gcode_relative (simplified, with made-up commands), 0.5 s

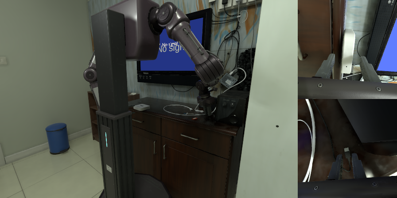R 423 -315 828, 27 -13 -95, -43 -90 0, 18. L 265 251 793, 99 -15 0, 0 0 100, 52. Base. Camera -547 -613 1145, 74 63 -22, 64 -77 -2

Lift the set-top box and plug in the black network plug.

T1 G91 G1 X-0.8 Y-0.7 Z-22.0
T2 G91 G1 X24.7 Y-3.6 Z0.3
